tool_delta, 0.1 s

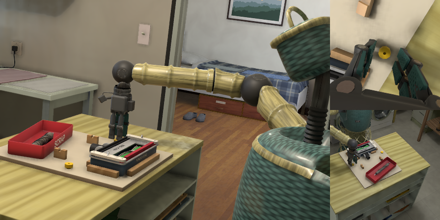R -116 518 1848, 0 100 -1, 24 0 97, 46. Camera 575, 3 22 98, 99 -11 0

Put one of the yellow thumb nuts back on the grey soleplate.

R500500516500500499500
